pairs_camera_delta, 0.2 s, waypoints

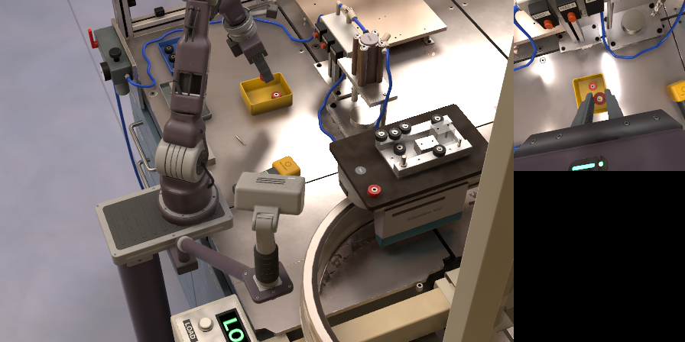R 21 -234 2035, 35 55 76, 34 68 -65, 24. Camera 1457, -4 -68 -74

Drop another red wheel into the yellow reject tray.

position x=-7 y=+5 z=+40 rotation rx=+0.4 ry=-0.7 rz=-1.0 grip=-24
